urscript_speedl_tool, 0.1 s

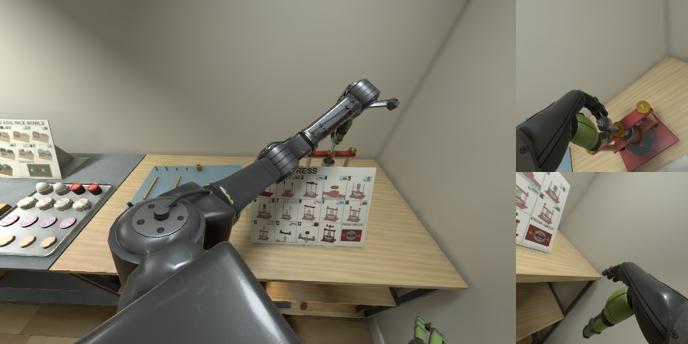R 353 575 27, 46 81 36, 64 -58 50, 96, tips 15 -12 123, 21 106 124, 4 106 125, -13 107 122, -28 104 102. L 307 359 585, 0 100 -1, -9 0 -100, 25, tips 16 -27 124, 23 -67 125, 6 -67 125, -10 -40 62, -22 -39 56. Base. Head 51 43. Camera 647, 0 68 74, 100 0 0

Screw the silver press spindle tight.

speedl(in_tool([-0.008, 0.001, 0.003, 0.00, 0.00, 0.00]), a=5) # right
rq_move(0) # right
set_thumb([0.000, 0.000, 0.000]) # right
set_index([0.000, 0.000, 0.000]) # right
set_middle([0.000, 0.000, 0.000]) # right
set_ring([0.000, 0.000, 0.000]) # right
set_little([0.000, 0.000, 0.000]) # right
speedl(in_tool([0.004, 0.002, -0.002, 0.03, 0.01, 0.46]), a=5) # left
rq_move(197) # left
set_thumb([0.000, 0.000, 0.000]) # left
set_index([0.000, 0.000, 0.000]) # left
set_middle([0.000, 0.000, 0.000]) # left
set_ring([0.000, 0.000, 0.000]) # left
set_little([0.000, 0.000, 0.000]) # left
set_base([0.000, 0.000, 0.00])
set_head([0.00, 0.00])
